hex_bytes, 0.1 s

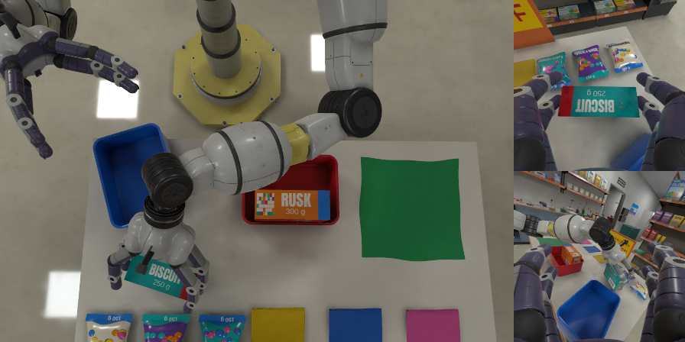R -365 754 273, 74 7 -66, -62 -30 -73, 202, tips 29 -117 235, 29 116 235, -29 116 235, -29 -116 235. L -253 971 -112, -21 70 -68, -96 0 29, 161, tips 29 93 234, 29 -93 234, -29 -99 233, -29 99 233. Camera 1129, 0 98 18, 100 0 0

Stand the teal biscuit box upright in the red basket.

80080080080080080000080080080080080080080080080080080080086D7CB72080E7FB7E833C80080080080080080080080F8028007F2802
